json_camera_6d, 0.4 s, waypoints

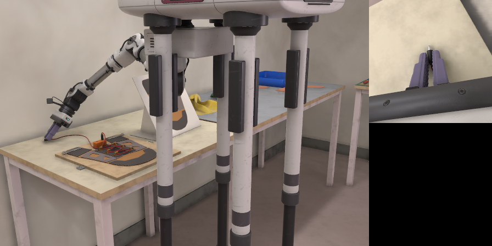R -589 60 1641, -52 83 -20, -61 -20 77, 9. Base. Camera 516, -2 -96 -27
{"arm": {"position": [-0.589, 0.060, 1.641], "rotation": [-0.594, -0.524, -0.610, -0.611, -0.199, 0.766], "gripper": 0.009}, "base": [0.000, 0.000, 0.000]}

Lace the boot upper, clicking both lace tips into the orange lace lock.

{"arm": {"position": [-0.546, 0.023, 1.609], "rotation": [-0.766, -0.416, -0.491, -0.493, -0.111, 0.863], "gripper": 0.000}, "base": [0.000, 0.000, 0.000]}
